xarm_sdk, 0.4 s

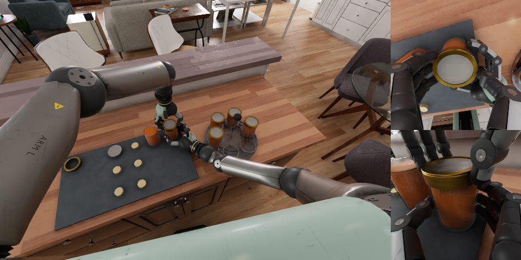R 637 7 53, 77 62 -13, 63 -78 0, 62, tips 0 -41 145, 23 39 146, 0 39 146, -23 39 146. L 643 12 112, 0 0 -100, -18 -98 0, 66, tips 0 41 145, 23 -36 146, 0 -42 146, -23 -35 146. Base. Camera 129 -16 739, 58 -11 -80, -19 -98 0
right.set_servo_cartesian([637.2, 7.0, 52.7, -179.1, -82.3, 38.1])
right.set_gripper_position(421)
right.move_thumb(0.0, -41.0, 144.8)
right.move_index(23.0, 39.0, 146.2)
right.move_middle(0.0, 39.1, 146.1)
right.move_ring(-23.0, 39.2, 146.0)
left.set_servo_cartesian([642.7, 11.7, 112.4, -179.9, 0.3, -10.3])
left.set_gripper_position(442)
left.move_thumb(0.0, 41.0, 144.7)
left.move_index(23.0, -35.9, 146.4)
left.move_middle(0.0, -42.2, 146.5)
left.move_ring(-23.0, -35.1, 146.3)
base.move(0.0, 0.0, 0.0)

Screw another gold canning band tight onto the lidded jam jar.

right.set_servo_cartesian([636.4, 7.7, 52.7, -178.5, -82.3, 38.5])
right.set_gripper_position(424)
right.move_thumb(0.0, -42.0, 144.8)
right.move_index(23.0, 40.2, 146.2)
right.move_middle(0.0, 40.2, 146.1)
right.move_ring(-23.0, 40.4, 146.0)
left.set_servo_cartesian([642.9, 11.7, 112.4, -180.3, 0.3, -10.8])
left.set_gripper_position(441)
left.move_thumb(0.0, 42.1, 144.7)
left.move_index(23.0, -37.0, 146.5)
left.move_middle(0.0, -43.3, 146.5)
left.move_ring(-23.0, -36.2, 146.4)
base.move(0.0, 0.1, 0.0)
